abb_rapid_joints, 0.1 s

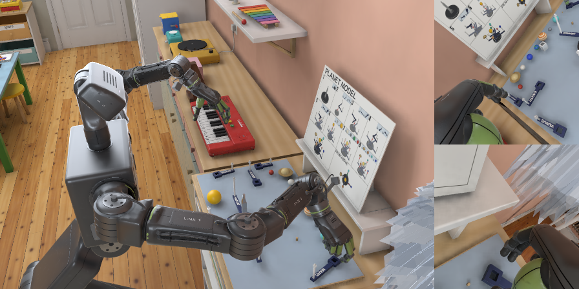R joints 82 25 -90 64 49 -93 104, 634 -249 836, 0 0 -100, 45 -89 0, 43, tips 15 18 124, 23 76 125, 6 76 126, -10 41 66, -22 39 59. L joints 106 85 -82 124 95 -74 16, 393 310 1024, 0 0 -100, -90 43 0, 96, tips 15 12 123, 24 -105 124, 6 -106 125, -10 -40 66, -22 -39 60. Torso joints 344. Base. Camera 139 -1040 1802, 17 82 -54, 97 -23 -5
T_ROB_R: MoveAbsJ [82.3,24.6,-89.6,63.8,48.9,-92.9,103.7], vmax, fine, tool0;
T_ROB_R: g_MoveTo 43.1;
T_ROB_R: Set_thumb [15.1,17.7,124.2];
T_ROB_R: Set_index [23.3,75.9,125.1];
T_ROB_R: Set_middle [6.4,75.8,125.7];
T_ROB_R: Set_ring [-9.8,40.7,65.7];
T_ROB_R: Set_little [-21.5,38.8,59.4];
T_ROB_L: MoveAbsJ [106.3,85.1,-81.6,123.6,95.3,-73.8,15.6], vmax, fine, tool0;
T_ROB_L: g_MoveTo 96.0;
T_ROB_L: Set_thumb [15.1,12.3,123.0];
T_ROB_L: Set_index [23.9,-105.4,124.4];
T_ROB_L: Set_middle [6.1,-106.2,125.3];
T_ROB_L: Set_ring [-10.1,-40.3,65.9];
T_ROB_L: Set_little [-21.7,-38.9,59.6];
Set_torso [344.0];
Set_base [0.0,0.0,0.0];

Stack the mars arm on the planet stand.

T_ROB_R: MoveAbsJ [82.0,24.6,-89.7,63.7,48.7,-92.6,103.8], vmax, fine, tool0;
T_ROB_R: g_MoveTo 43.4;
T_ROB_R: Set_thumb [14.7,17.7,124.1];
T_ROB_R: Set_index [23.3,75.7,125.0];
T_ROB_R: Set_middle [6.4,75.7,125.8];
T_ROB_R: Set_ring [-9.8,40.7,65.8];
T_ROB_R: Set_little [-21.3,38.8,59.5];
T_ROB_L: Set_thumb [15.0,12.0,123.1];
T_ROB_L: Set_index [23.1,-105.7,124.2];
T_ROB_L: Set_middle [6.2,-106.2,125.3];
T_ROB_L: Set_ring [-10.1,-40.4,66.5];
T_ROB_L: Set_little [-21.3,-38.7,59.8];
